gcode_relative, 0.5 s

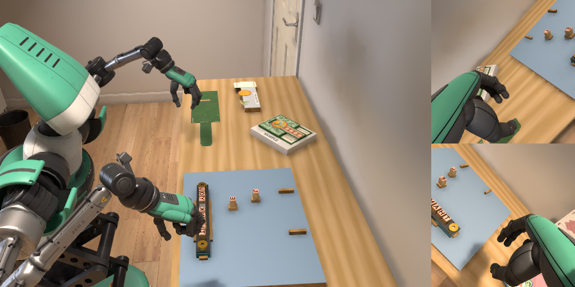R 433 -305 232, 1 0 -100, 97 25 1, 38, tips 15 21 124, 24 73 125, 6 73 125, -10 40 65, -22 39 60. L 435 300 228, 2 0 -100, -96 27 -2, 38, tips 15 -20 125, 24 -73 125, 6 -73 126, -10 -40 66, -21 -39 60. Base. Camera 511 -934 899, 2 83 -56, 100 -4 -3

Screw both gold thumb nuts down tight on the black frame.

T1 G91 G1 X0.0 Y0.0 Z0.0 A0.0 B0.0 C0.0 S37.8
T2 G91 G1 X-2.0 Y9.8 Z3.8 A0.0 B0.1 C0.6 S38.5
